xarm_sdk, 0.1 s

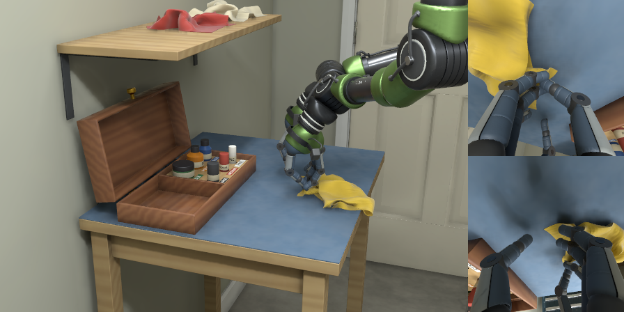R 377 -135 35, -3 18 -98, -99 15 5, 39, tips 0 -30 146, 12 28 147, -12 23 146. L 345 -27 30, 1 -15 -99, 90 43 -6, 0, tips 0 -1 142, 12 -4 144, -12 0 145. Base. Camera 92 1270 559, 30 -90 -33, -95 -31 0
right.set_servo_cartesian([376.8, -134.9, 35.3, 176.9, 10.2, -98.9])
right.set_gripper_position(261)
right.move_thumb(0.0, -30.4, 146.0)
right.move_index(11.5, 27.7, 147.1)
right.move_middle(-11.5, 23.0, 146.4)
left.set_servo_cartesian([344.9, -26.9, 30.1, -176.7, 8.1, 116.3])
left.set_gripper_position(0)
left.move_thumb(0.0, -1.3, 142.3)
left.move_index(11.5, -3.7, 144.5)
left.move_middle(-11.5, 0.2, 145.4)
base.move(0.0, 0.0, 0.0)

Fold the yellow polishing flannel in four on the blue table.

right.set_servo_cartesian([380.7, -143.6, 44.7, 178.7, 11.1, -100.6])
right.set_gripper_position(206)
right.move_thumb(0.0, -24.2, 145.5)
right.move_index(11.5, 23.6, 146.6)
right.move_middle(-11.5, 23.1, 146.3)
left.set_servo_cartesian([344.0, -25.5, 37.1, -176.7, 8.0, 116.2])
left.set_gripper_position(2)
left.move_thumb(0.0, -21.6, 128.8)
left.move_index(11.5, 13.1, 135.9)
left.move_middle(-11.5, 19.2, 134.1)
base.move(-0.1, 0.0, 0.0)
